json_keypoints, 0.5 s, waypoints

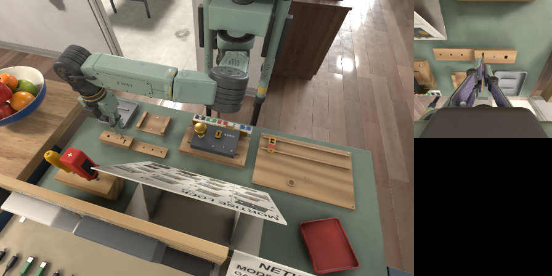R 619 -311 119, -1 1 -100, 0 -100 -1, 3. Base. Camera 931 109 687, -51 -17 -84, -28 96 -2
{"arm": {"points": [619.4, -311.8, 238.5, 618.8, -299.5, 118.6, 618.8, -322.4, 118.4]}, "base": [0.0, 0.0, 0.000]}

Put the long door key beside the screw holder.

{"arm": {"points": [620.1, -311.2, 230.2, 619.4, -300.8, 110.3, 619.4, -320.8, 110.2]}, "base": [-0.1, 0.1, 0.000]}
